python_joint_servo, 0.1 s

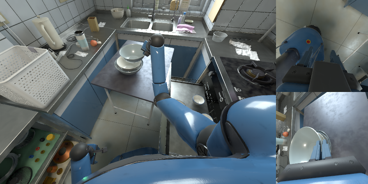R joints 4 44 98 3 -97 -146, 741 -247 532, 71 1 -70, -41 -81 -42, 9. L joints 2 -34 139 0 -104 73, 230 222 196, 2 0 -100, 97 -26 2, 60. Torso joints 445. Base. Head -15 53. Camera 103 -19 947, 58 -16 -80, -26 -97 0
right.servo_j([0.064, 0.775, 1.713, 0.051, -1.699, -2.547])
right.gripper.move(0.009)
left.servo_j([0.044, -0.588, 2.427, 0.001, -1.820, 1.269])
left.gripper.move(0.060)
torso.move(0.445)
base.move(0.000, 0.000, 0.000)
head.move(-0.261, 0.925)

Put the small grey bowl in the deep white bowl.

right.servo_j([0.020, 0.816, 1.609, 0.035, -1.623, -2.514])
right.gripper.move(0.000)
left.servo_j([0.044, -0.591, 2.428, 0.002, -1.818, 1.269])
